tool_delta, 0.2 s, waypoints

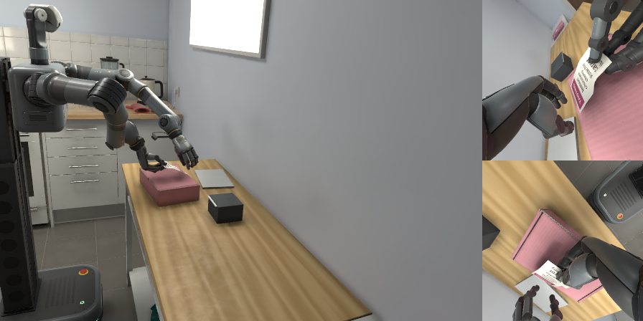R -302 538 1444, 82 31 47, -27 95 -17, 0, tips 17 41 123, 24 52 125, 6 53 125, -13 48 121. L -208 556 1527, 28 95 13, -62 8 78, 38, tips 17 -19 124, 26 -73 124, 6 -73 125, -15 -73 121. Base. Camera 1478, 3 32 95, 100 -9 0

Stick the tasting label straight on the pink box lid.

R477510496500500500500t502517493i499490496m500495498r500501500 L499500500500500502494t500494499i500503500m500502500r500501500 B500500500
